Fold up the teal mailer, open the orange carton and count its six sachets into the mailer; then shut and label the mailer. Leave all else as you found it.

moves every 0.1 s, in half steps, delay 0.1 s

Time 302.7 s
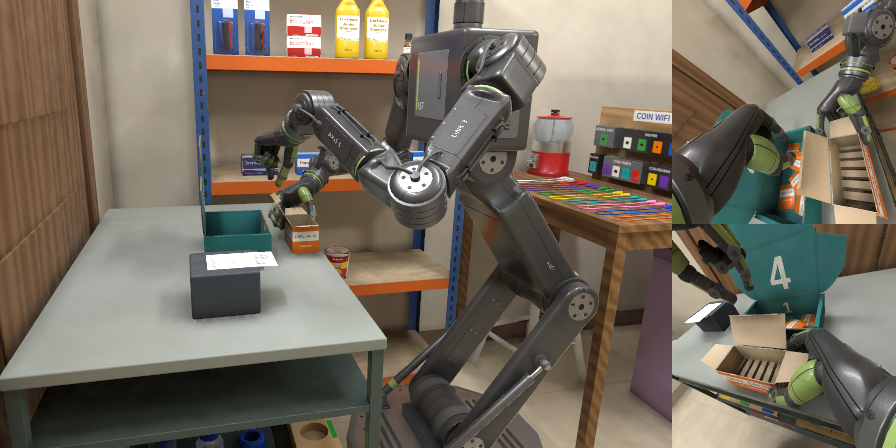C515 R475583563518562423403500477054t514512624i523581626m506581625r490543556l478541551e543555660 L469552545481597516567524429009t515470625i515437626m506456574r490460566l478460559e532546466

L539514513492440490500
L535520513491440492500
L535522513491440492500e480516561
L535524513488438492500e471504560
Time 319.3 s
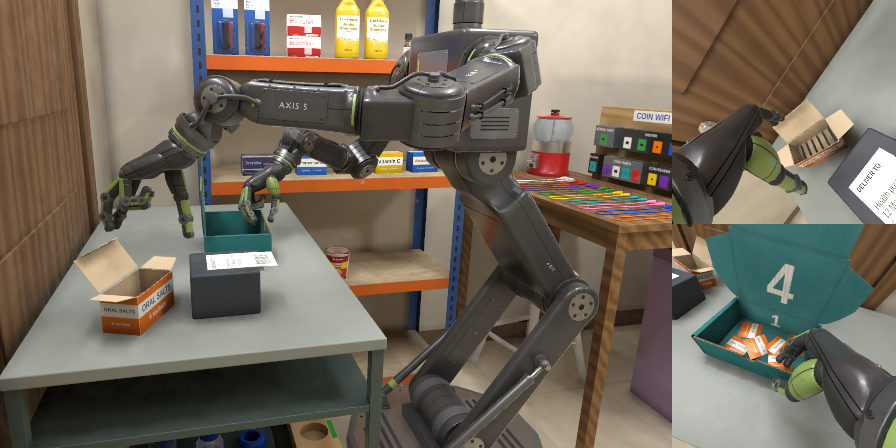C515 R456579557510590457403500477023t515528624i524566625m507566625r490541566l478539560e518557645 L429555447492599489599507488096t515512623i523394624m506393625r490460566l478461560e532514442

Le494540520
L502498501e493540522
Le492538523
Le490536527
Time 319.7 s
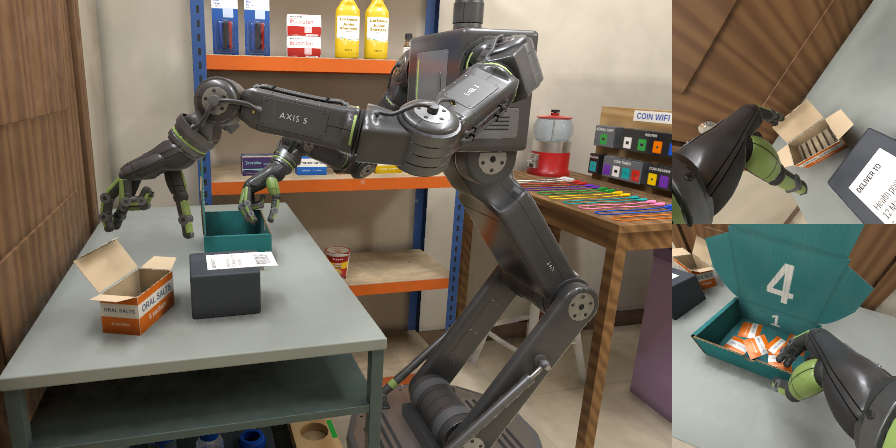C515 R456579557510590457403500477023t515528624i524566625m507566625r490541566l478539560e518557645 L428555447492599489599507488096t515512623i523394624m506393625r490460566l478461560e531520446

Le488536530
Le487534532
L503498502e486532534
Le485532538
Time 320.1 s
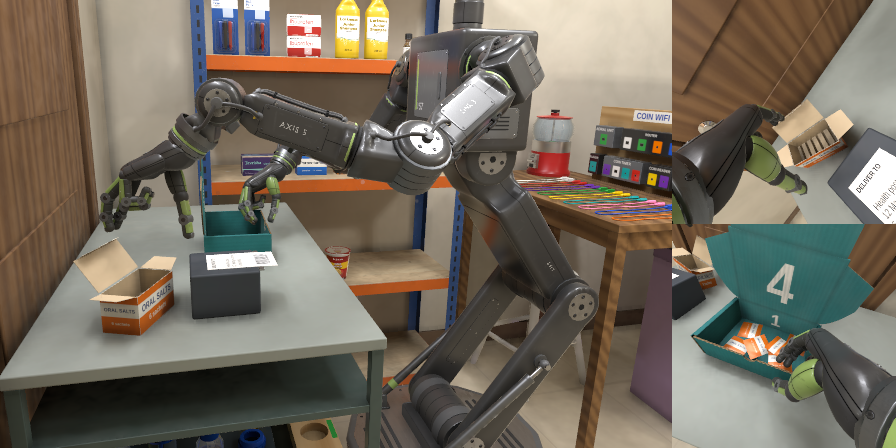C515 R456579557510590457403500477023t515528624i524566625m507566625r490541566l478539560e518557645 L429555447491599489599507488096t515512623i523394624m506393625r490460566l478461560e528530453

Le482526539
Le484518532
L502498501
hold
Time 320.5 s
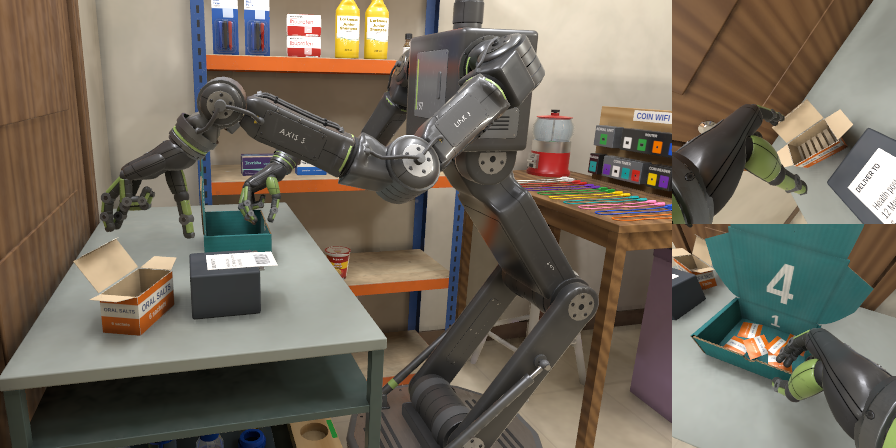C515 R456579557510590457403500477023t515528624i524566625m507566625r490541566l478539560e518557644 L429555447491599489599507488096t515512623i523394624m506393625r490460566l478461560e526535460

hold
Rr499499500
hold
Rt500505500i500495500m500495500 L507496507503498499500t500489501i500505501m500507500
Rt500504500 L535492534517494499500t500482501i500512501m500513500
Rt500504500i500495500m500495500 L564490563533488497500t499484501i500514500m500513500
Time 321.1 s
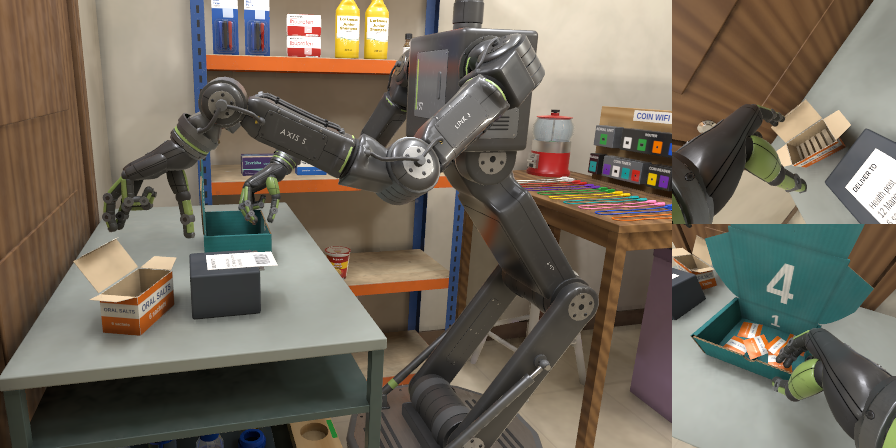C515 R456579557510590457403500477019t515530624i524563626m507564625r490540566l478539560e518557645 L430555449492599491599507490094t515506624i523398625m506397625r490460566l478461560e526535460

Rt500504500i500494500m500495500 L577488576539486499500t499487501i500511500m500513501
Ri500495500m500495500 L576486577539488501500t500494500i501511500m500512500
Rt500504500i500494500m500495500 L574486581538490503500t500495500i501506500m500505500
Rt500504500i500494500m500495500 L570488583533492507500i500505500m500504500
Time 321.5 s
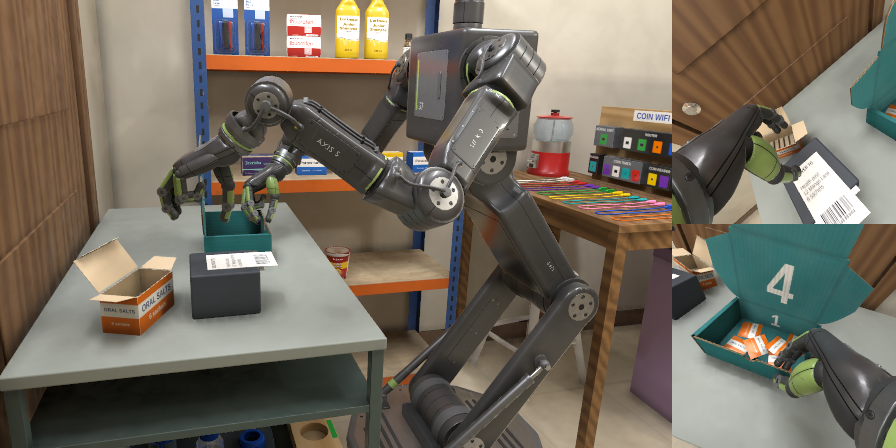C515 R456579557510590457403500477007t515535624i524556626m507557625r490540566l478539560e518557645 L448552469490597521599510502061t515491624i524415625m506415625r490460566l478461560e540550462

Rt500504500i500494500m500495500 L562490585524496518500t500492500i499503500m500504500r500500499l500500499e558564542
Rt500504500m500495500 L554490587517502530500t500499500i500501500m501500500r500501500l501500500
R502504501t500501500m500499500 L547490590511504538500t500501500m500501500r500501500
R502510501t501514495i497492496m499494496r501501498l501501498 L543492589507506540500r500500501
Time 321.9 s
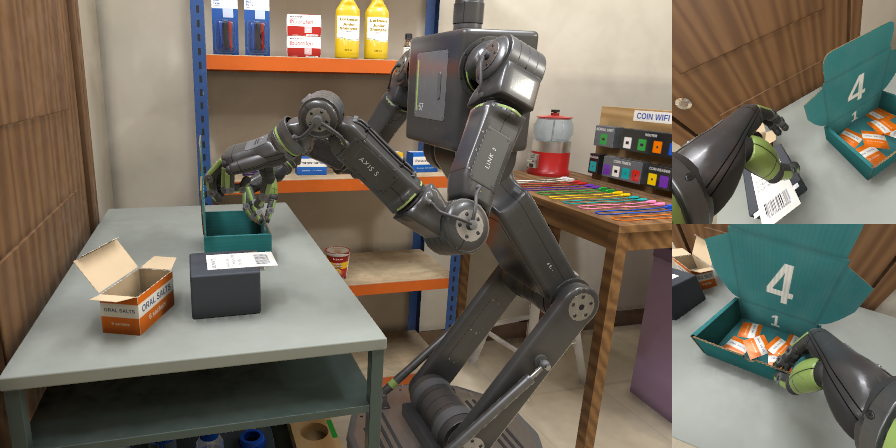C515 R456579557510590457403500477000t515537625i524552626m507552626r490540566l478539560e518557644 L459550488470589534595530505056t515488624i524417625m506416625r490460566l479461559e555563472

R503514499t503527488i496486494m498489493r501500497 L531496589505506541500m500501500
R503518499t504535481i495483491m498485490l501501497 L516504586502506542500
Rm499486492r500500497 L494514584501506539500e555520544
Ri494482491m500486492r500500497l501500498 L473524580500504533500e532508516
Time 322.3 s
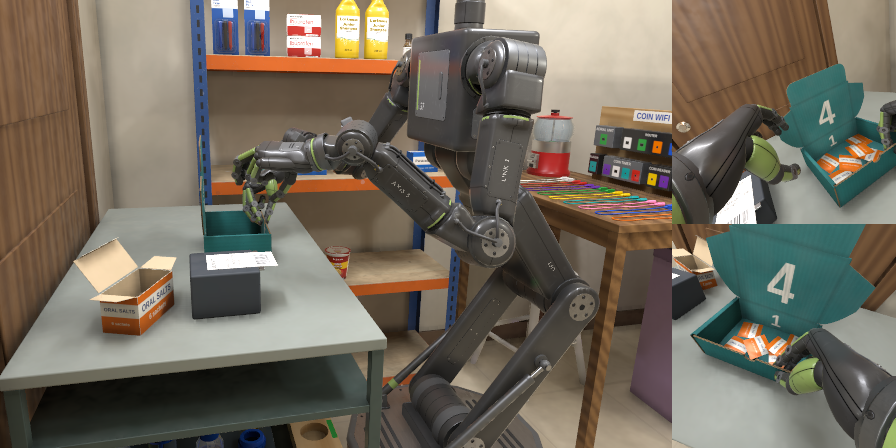C515 R456580557509590457403499477000t515539624i524551625m506551624r490540563l479540557e518557644 L461551507446576537582558501057t515489624i524417625m506417625r490460567l479461560e569571485

Rl500500498 L451536576501504529500e505502508
Rr500500497l500500498 L442542568499504523500e482500503
L461526539499502516500e482498498
Rt504533483r500500497l500501498 L485508512e494498498
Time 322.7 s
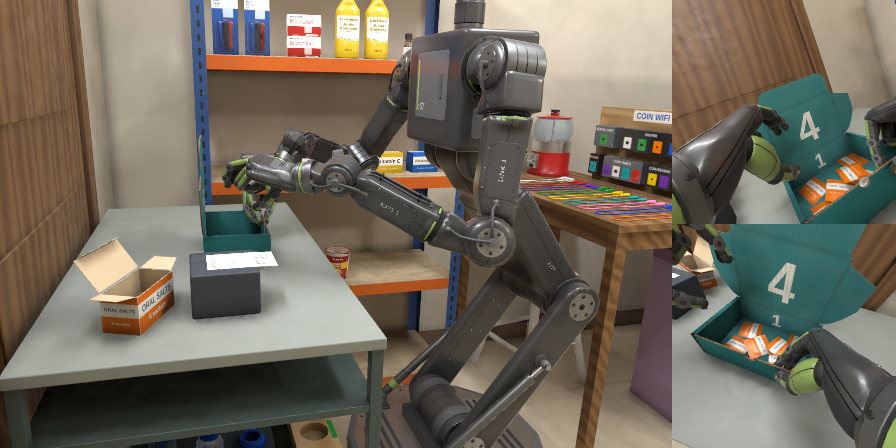C515 R456580557509590457403499477000t516539623i524551626m506551624r490540560l479540555e518558644 L451558521435566538571571499057t515489624i524417625m506417625r490460567l479461560e568571486

R503514502 Le498498499
hold
Rr500501498l500501498
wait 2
Ri494481491r500501499l500500499
L499500497
L498500496
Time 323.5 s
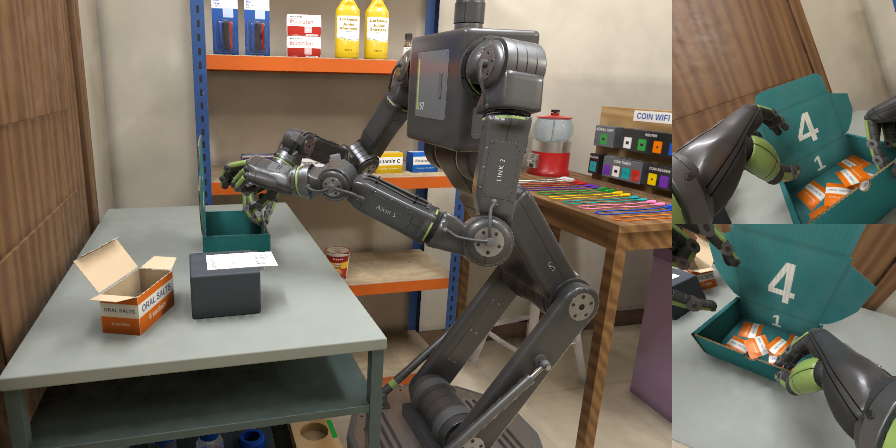C515 R456580557509590456403499477000t516539623i524551626m506551624r490542557l478542551e518557644 L451558521434565538570571499057t515489624i524417625m506417625r490460567l479461560e568571486

Rt503533483m499486493r500501499
hold
hold
L463500502500504500500
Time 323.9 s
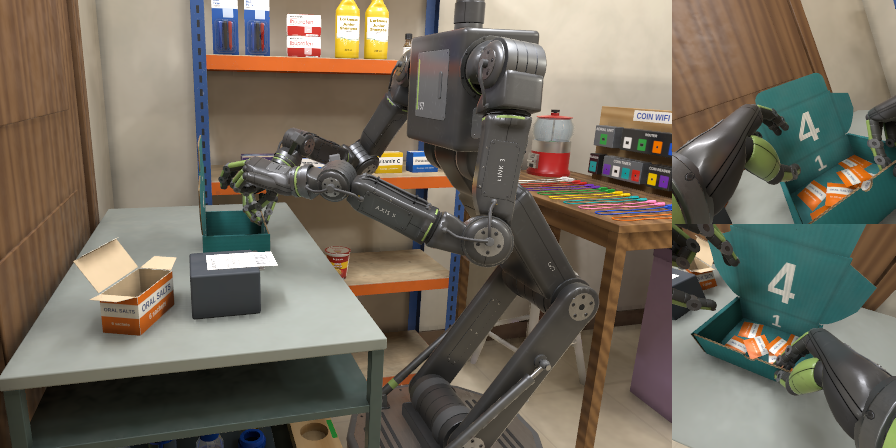C515 R455580557509590456403499477000t516539624i525551626m507551624r490543556l478541551e518557644 L450558521434565538570571499057t515489624i524417625m506417625r490460567l479461560e568571485

L428500501500506500500
L424502496500504500500
L438506493501502498500
R503514502 L449506491
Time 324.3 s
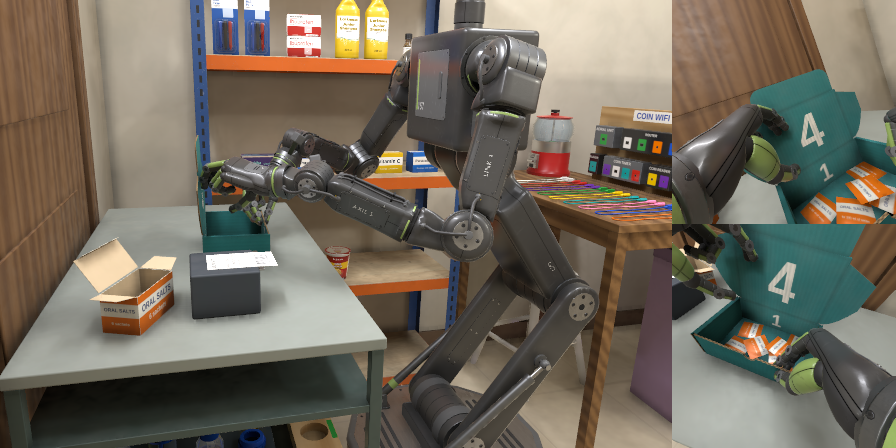C515 R455580557509590457403499477000t516539624i525551626m507550624r490543556l478541551e518557644 L437558521436565540570571497057t515489624i524417625m506418625r490460567l479461560e553566481

L458506487m500499500
L489500481
L522492476m499496501
Rm498488493 L551488464500500500500
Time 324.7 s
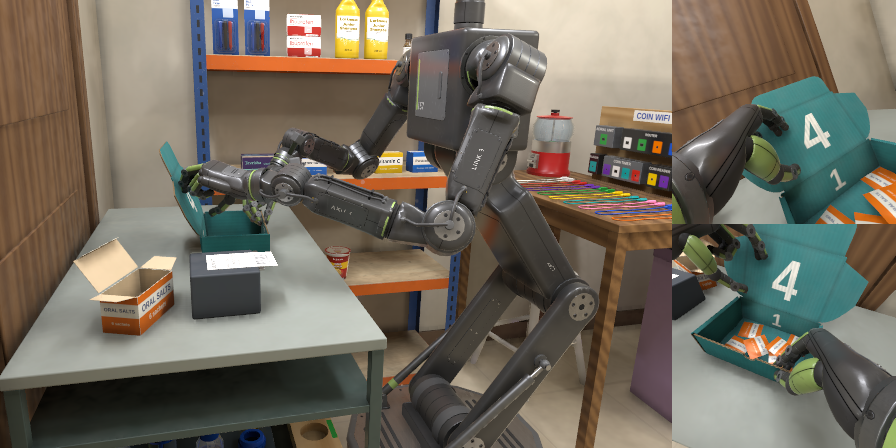C515 R455580557509590456403499477000t516539624i525551626m507550624r490543556l478541551e518557644 L431559517436565541570571497057t515489624i524417625m507419625r490460567l479461560e551564477

L565488451m499497501
L558494432
L543502418
L526504415501504498500m500501499
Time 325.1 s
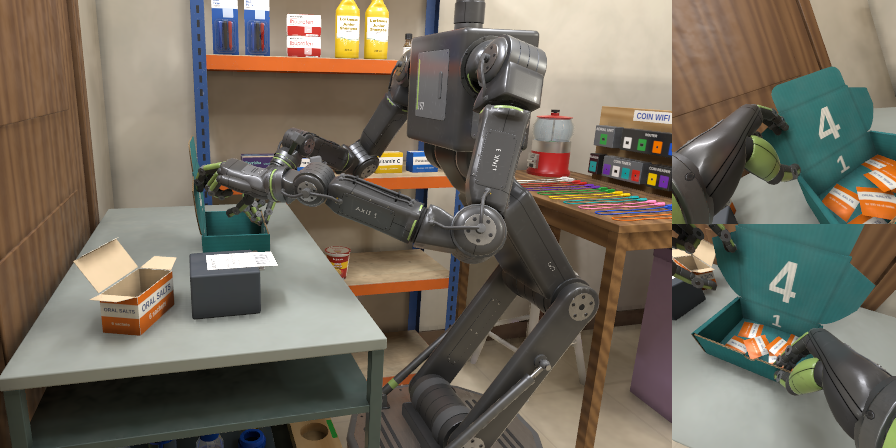C515 R455580557509589456403499477000t516539624i525551626m505551624r490543556l478541551e518557644 L443558505436565540570571497058t515489624i524417625m506415626r490460567l479461560e563560463

L514502430504508493500e513428402
L498498447510510485500
L486494467513514480500e469434445
L479488477515516476500e462466481
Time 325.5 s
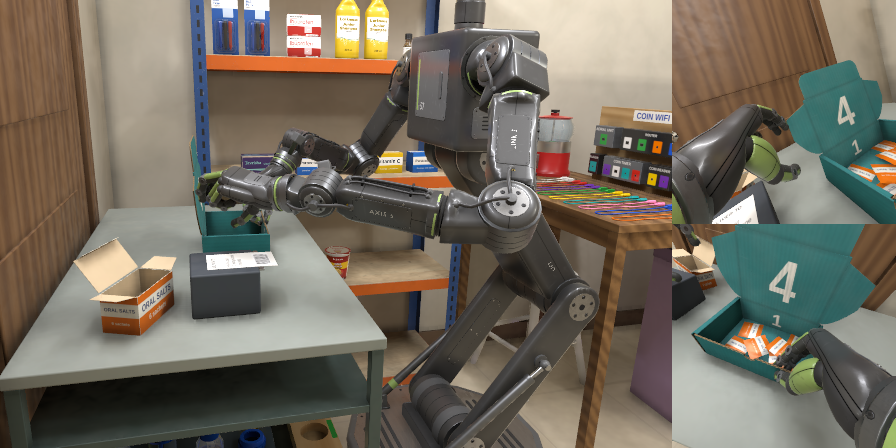C515 R455580557509590456403499477000t516539624i525551626m505551624r490543556l478541551e518557644 L446558492442567546574567496058t515489624i524417625m506417625r490460567l479461560e563548447

L479486484516518475500e458488502
L479486489518520476500e453490510
L477488488518520476500
Rt502533482i493480490 L476488485516518475500
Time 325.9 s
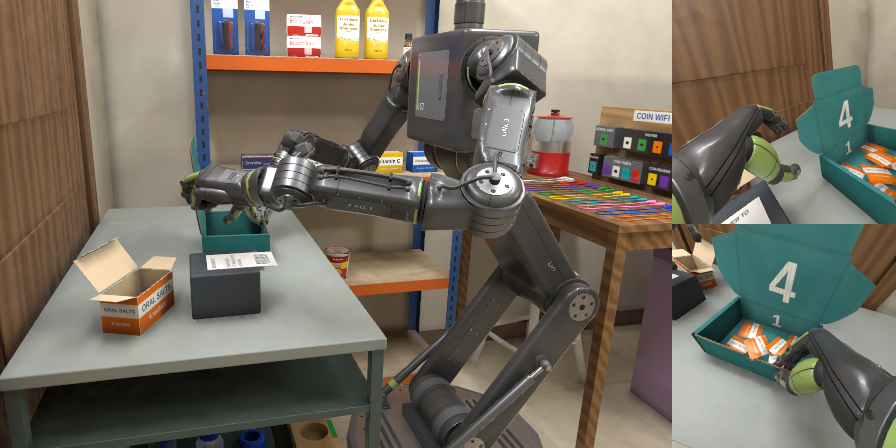C515 R455580557509590456403499477000t516539624i525551626m505551624r490543556l478541551e518557644 L442556488464569563585552492058t515489624i524417625m506417625r490460567l479461560e551542446

L480490487515518476500
L487492494510510485500
hold
L502498501500500500500
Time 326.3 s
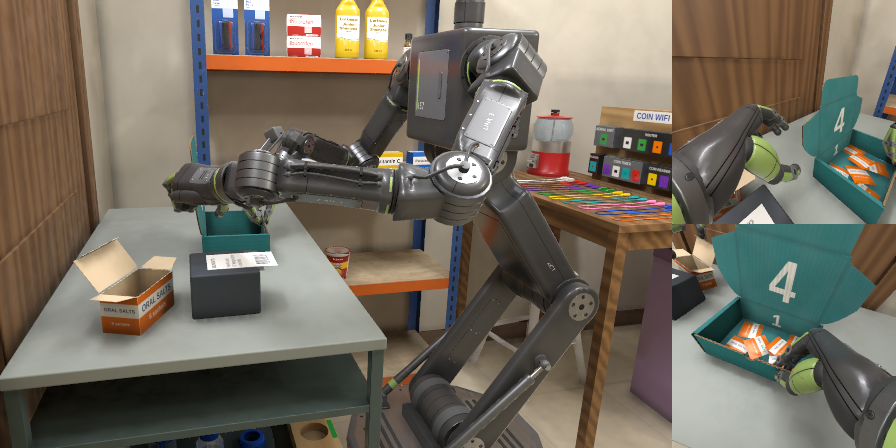C515 R455580557509589456403499477000t515539624i525551626m505550624r490543556l478541551e518557644 L438554485481567572591540487058t515489624i524417625m506417625r490460567l479461560e543539448

hold
hold
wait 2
L502498504
hold
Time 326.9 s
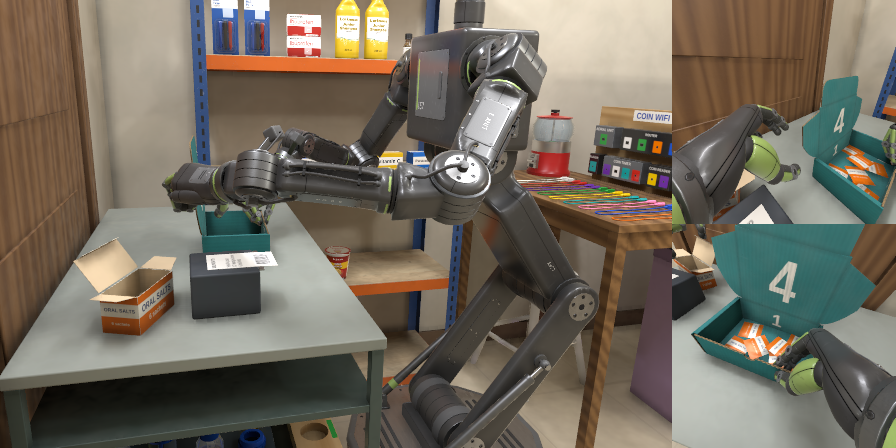C515 R455580557509590456403499477000t515539624i525551626m505550624r490543556l478541551e518557644 L438554485480567572590541487058t515489624i524417625m506417625r490460567l479461560e544539448

hold
hold
L474508514497502508500
L449516527496502514500
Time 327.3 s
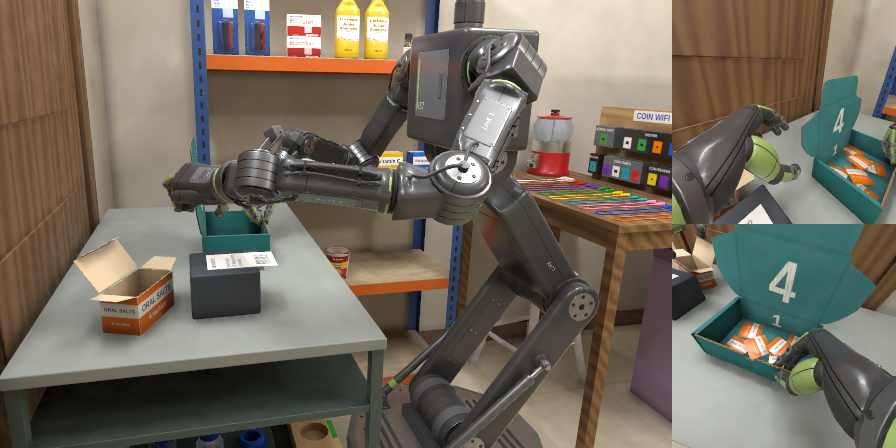C515 R455580557509590457403499477000t515539623i525551626m505551624r490543556l478541551e518557644 L436555486479567571589543486058t515489624i524417625m506417625r490460567l479461560e542540450

L437516538498502511500
Ri493479489m500489494 L440516545
L458510551
L479506551
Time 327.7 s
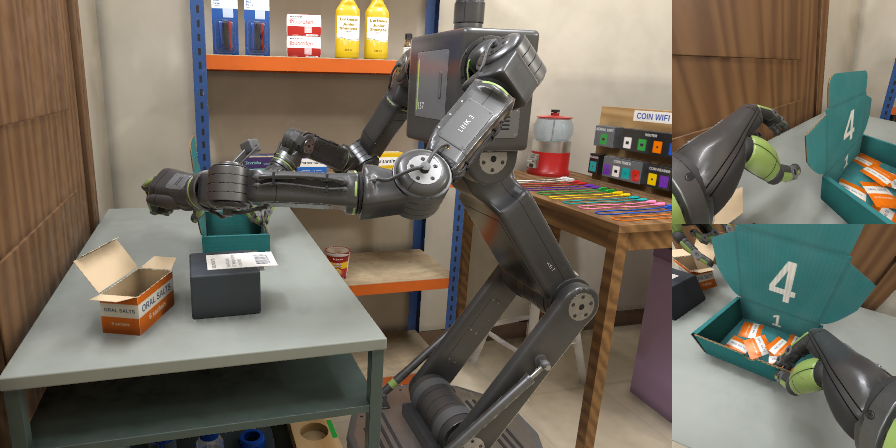C515 R455580557509590456403499477000t516539624i524551626m508550624r490543556l478541551e518557644 L424558496477566571587547485058t515489624i524417625m506417625r490460567l479461560e530540461

Rm497491496 L506502539
L524498530
L536498521e535514475
Rm500489494 L541496521t501501500e537510472
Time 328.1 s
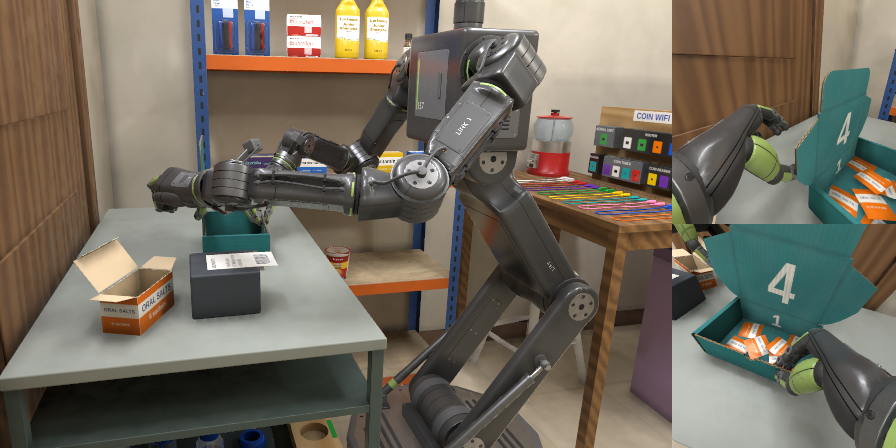C515 R456580557509590456403499477000t515539623i524551626m505551624r490543556l478541551e518558644 L427559503476567571587547485058t513489624i524417625m506417625r490460567l479461560e534543459

L537496531t502501500
L529494540
Rm497492496 L518498547t505502500
L509498546t507502501
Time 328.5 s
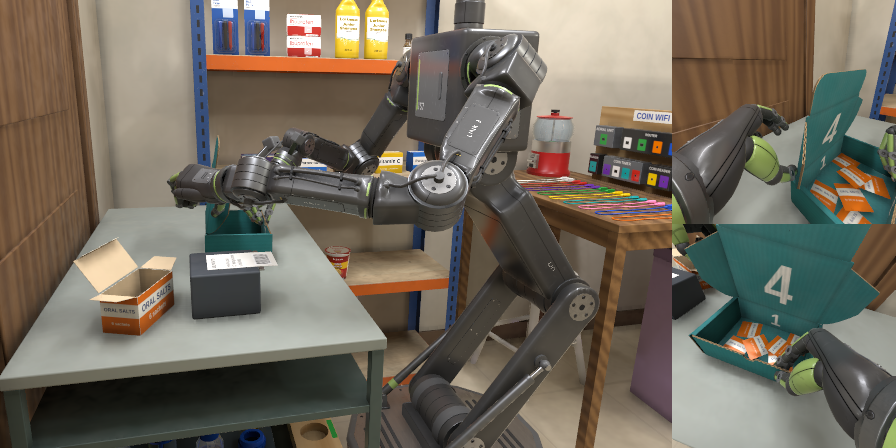C515 R456580557509590457403499477000t515539624i524550625m508550624r490542556l478541551e518557644 L433558508476567571587547485058t510489624i524417625m506417625r490460567l479461560e538544456

L505498534t509501501
Ri494480489m498490495 Lt509500501
Lt508499500
Lt507499500
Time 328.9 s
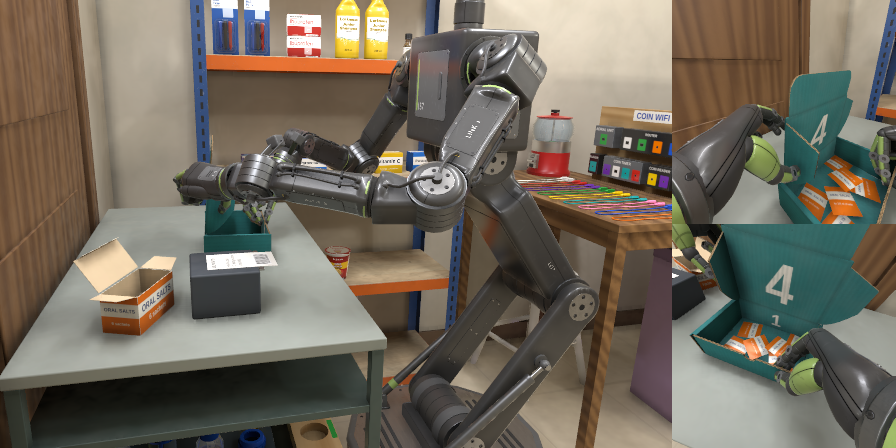C515 R456580557509590457403499477000t515539623i524550625m506551624r490543556l478541551e518558644 L434558513477567571587547485059t515491624i524417625m506417625r490460567l479461560e538545457

hold
hold
hold
L497496512502498501500t502495500i500505500m501504500
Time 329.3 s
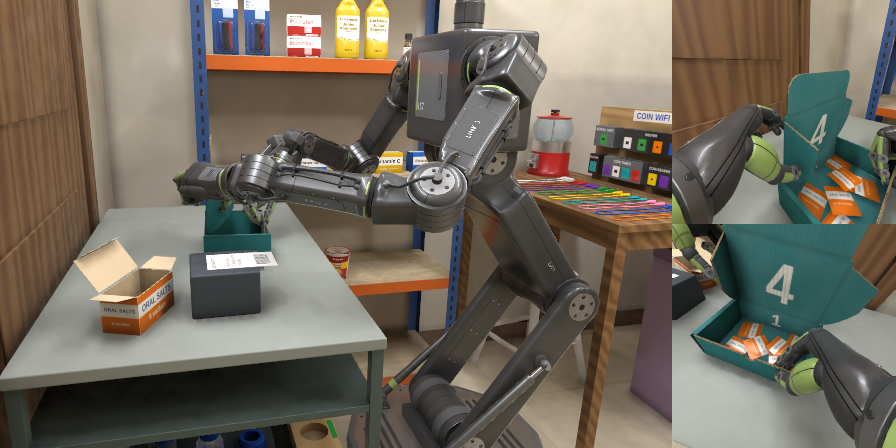C515 R456580557509590457403499477000t515539623i524550625m506551624r490543556l478541551e518558644 L434558513477567571587547485059t517491624i524417625m506417625r490460567l479461560e538545457

L495494523t499488500i500512500m501512500
L492494523502498501500t499500500i500512500
L487494520i500512500m500512500
L486494515i500512500m500511500
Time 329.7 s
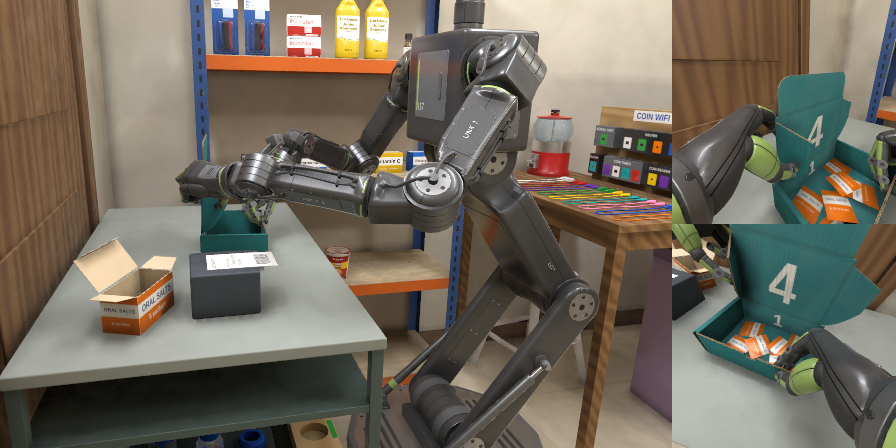C515 R455580557509590456403499478000t515539623i524551626m506551624r490543556l478541551e518558644 L433558517476566571587547486044t513487624i524428625m507427625r490460567l479461560e537545458

L488494511i500512500m500511500
L490494508m500511500
L491494506t502492500i499499499m499499499r500500499
L486496503502500494500t502489500i499498499r500500497l500500498
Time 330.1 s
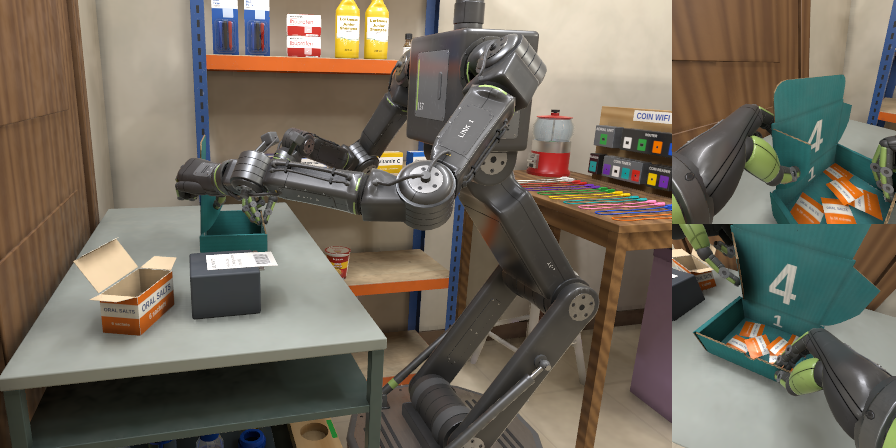C515 R455580557509590456403499478000t515539623i524551626m506551624r490543556l478541551e518558644 L430557519476566571587547486036t513491624i524440625m507441625r490460566l479461560e535544460

L483496501502500485500t502486499i499502499m500499499
L482496498505500482500r500500497l500500498
L483498496505500482500t502492500i500505499m500503500r500499498l500499498
L487502494504498483500t501493500i500505499m500503500r500499498
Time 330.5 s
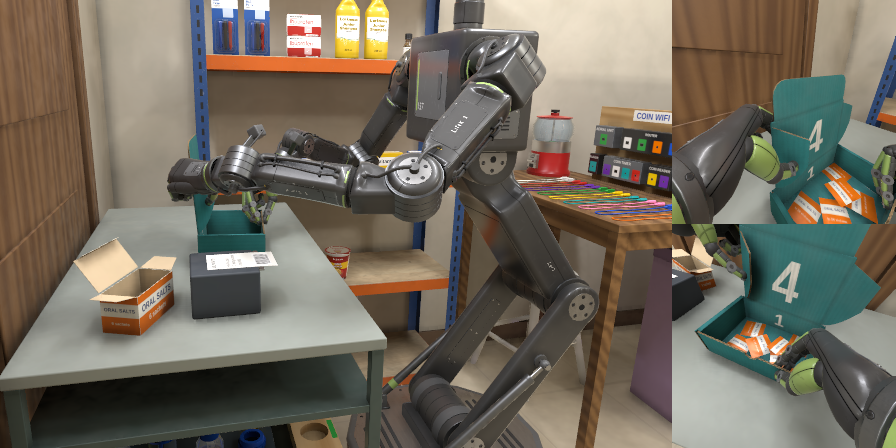C515 R455580557509589456402499478000t515539623i524551626m506551624r490543556l478541551e518558644 L427557518483566573592538487030t514484624i523440625m506439624r490460563l479461557e531542462

L487502494504498483500t501491500i500506499m500503500r500499498l500499498
L489504495502500482500t500489499i499506499m500504500
L490504496502500482500t500488498i499507498m500504499r500499498
L493504496504500483500t499487498i499508498m500505499l500500499
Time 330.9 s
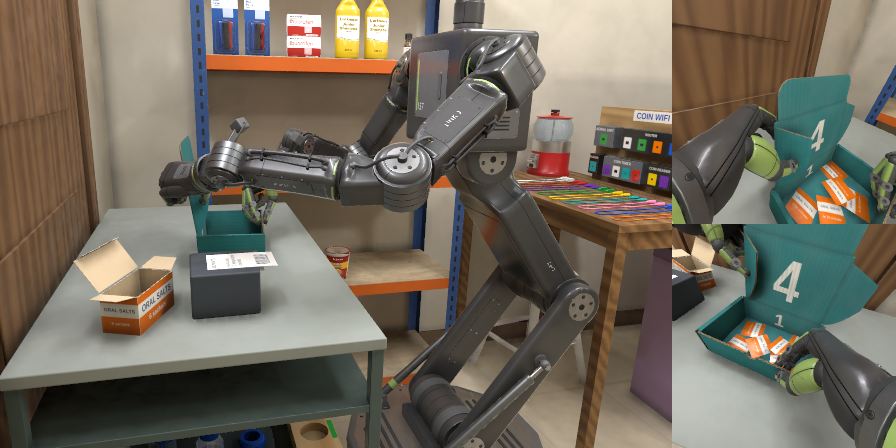C515 R455580557509589456402499478000t515539623i524551626m506551624r490543556l478541551e518558644 L424558517493566575597523488020t515479624i523444625m506444624r490459561l479460555e525537464

L495504497502500485500t499487497i499508498m500505498r500499498l500500498
Rt501532483i493478488 L497502498502500489500t498488497i499507498m499505499
Lt498487497i499508498m499504499r499500498
Lt499488497m500504499l500499499
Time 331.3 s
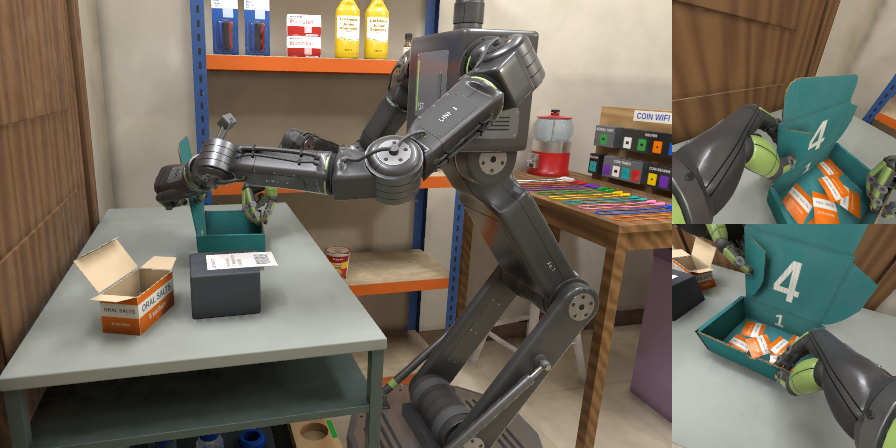C515 R455580557509589456402499478000t515539623i524551626m506551624r490543556l478541551e518558644 L424559517498565576598516489008t515472623i523448624m506450622r490458559l478460553e522535465

Lt499488497i498508497m500504499r500500498
L504498498499500502500t499490498i498506498
L510496499497500512500t500497499i499502499m500499500r500499500
L518494502495500523500t500502500i500499500m500496501r500500501l500501501
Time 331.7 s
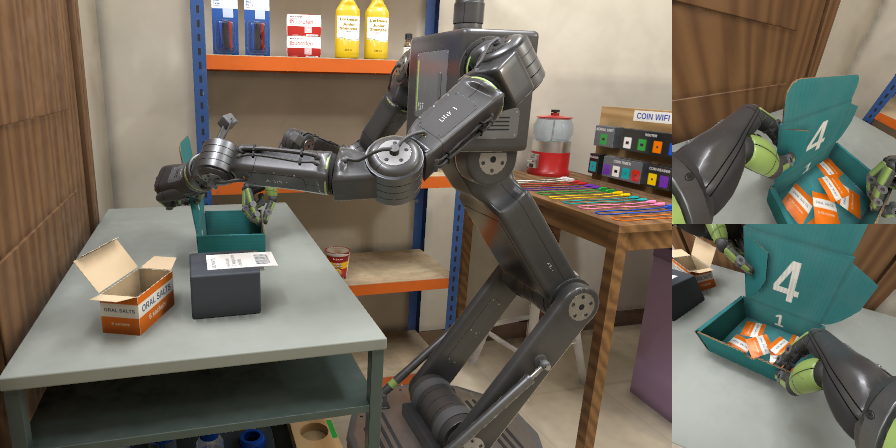C515 R455580557509589456402499478000t515539623i525551626m506551624r490543556l478541551e518558644 L424559517497565576598517489005t515471623i523449624m506453621r490458557l478459553e523536465

L524492503494500527500t500504500i501497500m500494501e533520478
L524492503495500526500t500505500i501495500m500493501
L515492502498502515500t499516500i503475500m500476502r500502503l501501502
L506494502500502504500t499524500i500468499m500477503r500501505l501502503
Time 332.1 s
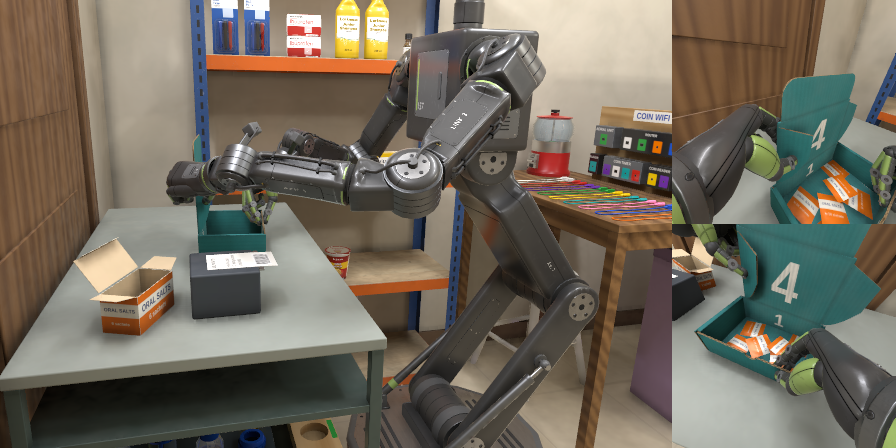C515 R455580557509590456402499478000t515539623i525551626m506551624r490543556l478541551e518558644 L428558517485567573593534488018t515477624i524443625m506445622r490458558l478460554e530540460

L504494500t500524499i499472499m500476502l501502503
L506496499t500518498i498490500r500500504l501501502
L506494494t501508499i499500501l501500502
L507494493t501496501i500503501r500500502
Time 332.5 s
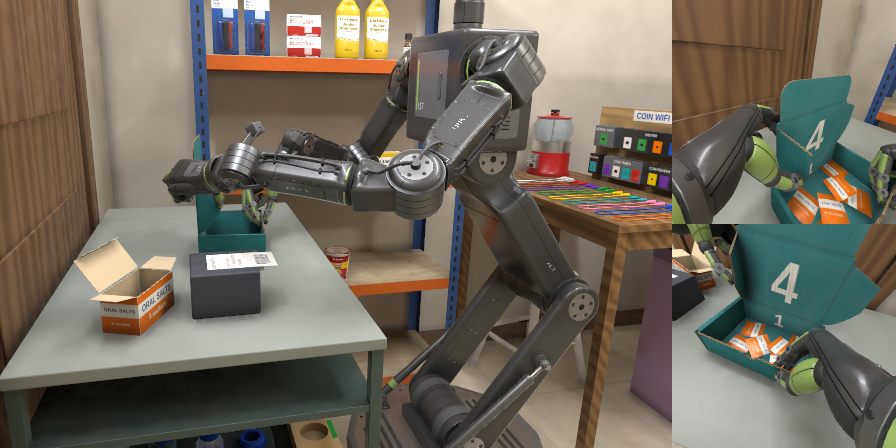C515 R455580557509589456402499478000t515539623i525551625m506551624r490543556l478541551e518558644 L429557517485567573593535487074t515505623i524415625m506418625r490460564l479462557e531540459

L506494490t501491501r500500502
L507494485t500492501i500501500l500500501
L504494479t500495501
L504494472l500499501
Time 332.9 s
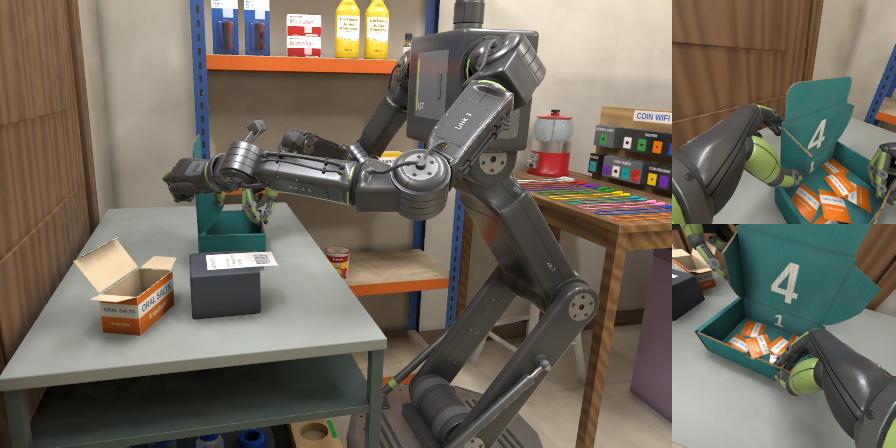C515 R455580557509589456402499478000t515539623i525551625m506551624r490543556l478541551e518558644 L430556513485566573593535487065t515496624i524417625m506417625r490460566l479462559e532540458

L506490457498498499500t500497500
L510482444496494495500t500494500
L510470444495490490500
Ri493477488m499491496 L508464450493490486500
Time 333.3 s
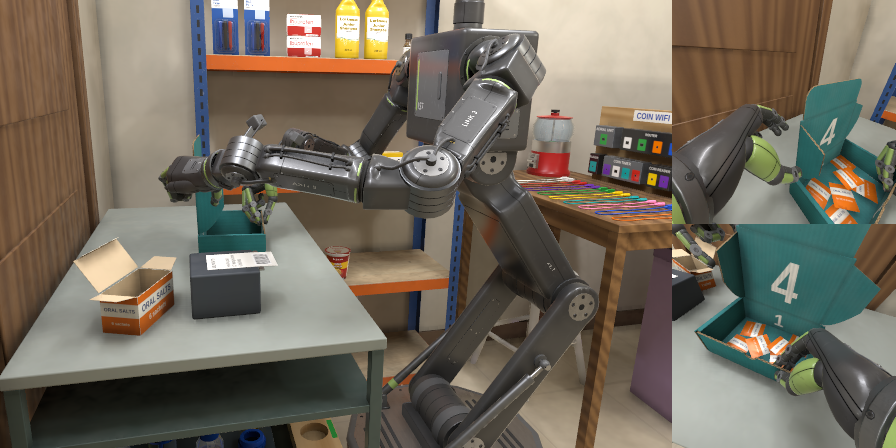C515 R455580557509590456402499478000t515539623i525551625m506551624r490543556l478541551e518558644 L432552502485569571595531490059t515491624i524417625m506417625r490459566l479461559e535536452

L505474470492492490500
hold
Rm500490495 L502498501500500500500
hold
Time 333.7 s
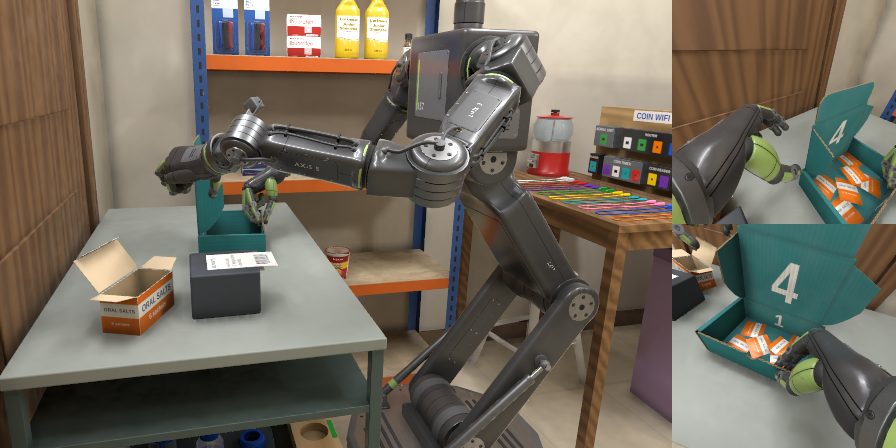C515 R455580557509589456403499478000t515539623i523551626m505551625r490543556l478541551e518557644 L432549498485572568596526493058t515490625i524417625m506417625r490459566l479461559e536533449

hold
R505506503503506499500t500525489i496482492m500492497 L527502506496496495500t500495500i500506500m500506500
R503500502503512499500t500509497i499494498m500497499 L555506507494492491500t500489500i500512500m500512500e541486462
R503500502t500499500i500501500m500501500 L565506506495492490500t500489500i500512500m500512500
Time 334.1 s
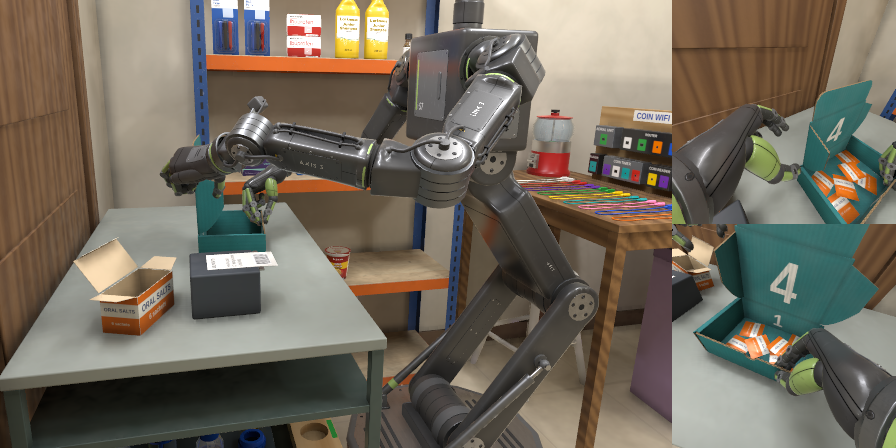C515 R455580557507590457402499482000t515539624i522551626m506551625r490543556l478541551e519558643 L438550499486574566597523495048t515485625i524422625m506423625r490459566l479461559e541531445

R503496502t500497499i501505500m499503499 L564506508493492488500t500489500i500512500m500511500
R498476506t500496500i501508501m499505500 L563508509493492488500t500491500i500505500m500505500
R492452512498498503500t500483500i501519499m500517500r500500503l501499504 L561506508493492488500t500497500i500504500m500504500
R484444525495494508500t500472500i500526499m500524500r500499504l500499503 L559508512493490488500t500496500
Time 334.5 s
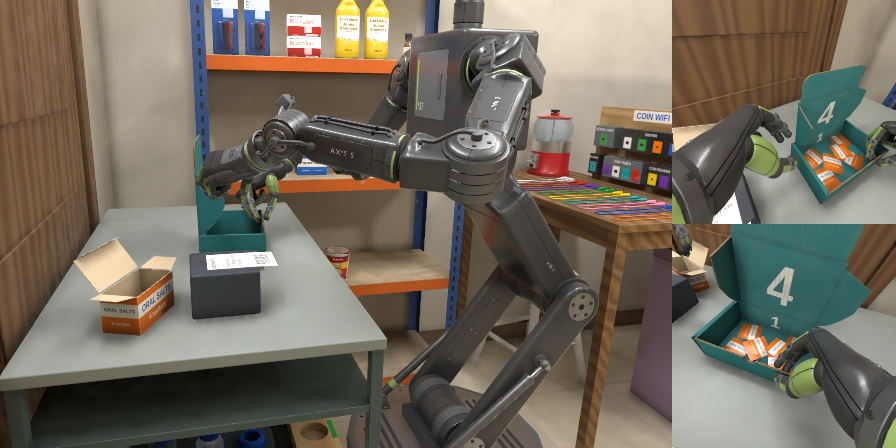C515 R455575558507590456402499482013t515532624i524561626m505559625r490543557l478541552e517557644 L452553500488578561599514501027t515474625i524433625m506433625r490459566l479461559e550529438

R475450539491490513500t500478500i499519499m500523500r500498507l501498506 L552510519495490490500t500496498i500504499m500503499r500500499
R464458553489486517500t500488500i499513499m500515500l500500503 L543514530495490490500t500499500i500501500m501500500
R456466565485482519500i500505500r500501503l500500503 L535516539493490488500t499500500
R452468571483482523500m501503500r500500502l500500502 L526518545492490490500
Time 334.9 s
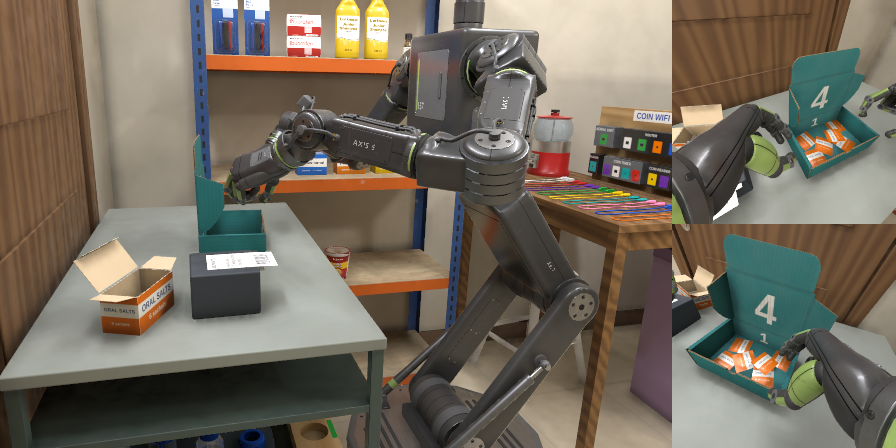C515 R447565569501586450405485472057t515510624i523582625m506582625r490541563l478540557e518549656 L461556506490582557599506509023t515472624i524435625m507435625r490460566l479461559e553530437

R451468569483482523500r500500502 L518520550494490491500
R451470561483480520500 L510522554493492493500r500500501
R449474553481480519500r500499501l501500501 L505524555492494495500
R449478543479480518500r500499501 L499526557492494495500e459524538
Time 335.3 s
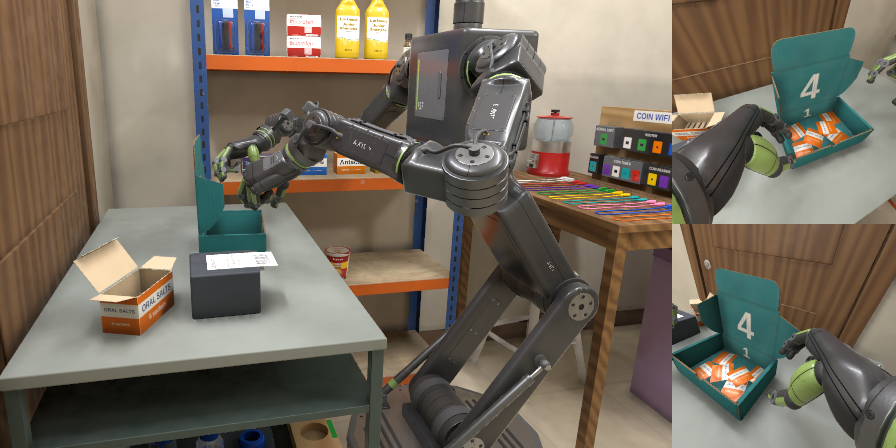C515 R435559582496579438414466462058t515510624i524583625m507583625r490541565l478540559e518539666 L464562517491585551599502515023t515473624i524434625m507434625r490460566l479461559e547536444

R449480531479480515500 L496528554490496496500
R451482525477478514500 L492528554489500498500
R455484521480478513500 L490526548489500498500
R475488510487486509500 L493514529
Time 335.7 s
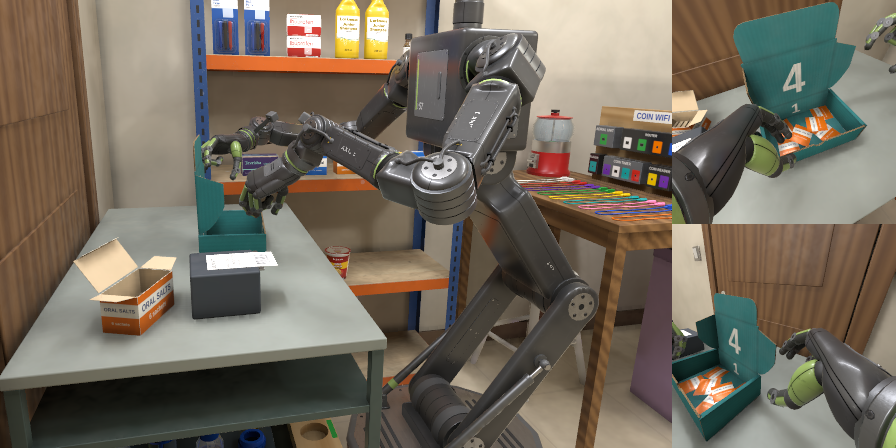C515 R425556588499568427423453457058t515510624i524583625m507583625r490540566l479540559e514543660 L462568528492589545599500516023t515473624i524434625m507434625r490460566l479461559e541540451

R494494501495496504500 L501502510497500501500
hold
hold
hold
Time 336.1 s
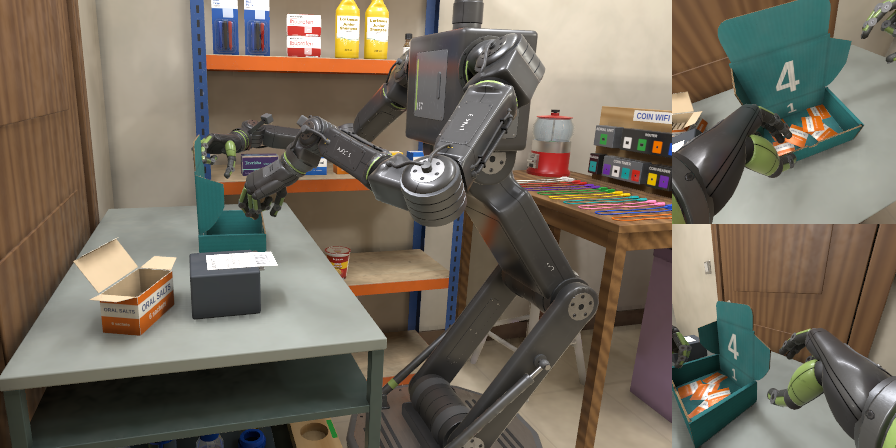C515 R422554589500565424426449456058t515510624i524583625m507583625r490540566l479540559e511545656 L461569530492590543599501517023t515472624i524434625m507434625r490460566l479461559e538542455

L501500498
hold
hold
R504496498 L504498498
R505496496 L503498495
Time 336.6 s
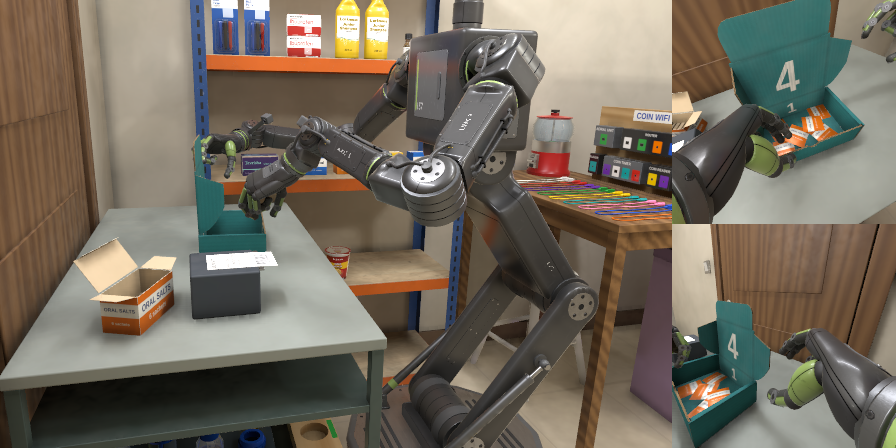C515 R422555589500566424426449456058t515510624i524583625m507583625r490540566l479540559e511545656 L461569530492590543599501517023t515472624i524434625m507434625r490460566l479461559e538542455

L503498495
hold
hold
L503518499
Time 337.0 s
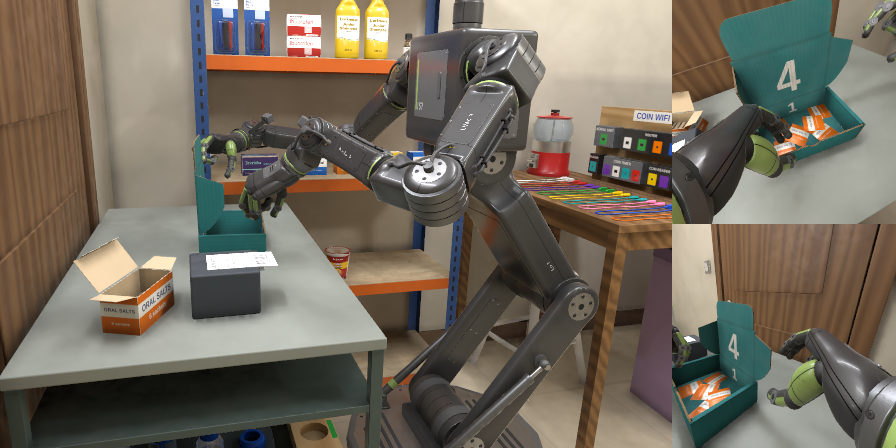C515 R423554589500566425426449456058t515510624i524583625m507583625r490540566l479540559e511545656 L461569529492590543599501517023t515472624i524434625m507434625r490460566l479461559e538542454

L501538498
L502544497
L504540498
L502524497500498500500
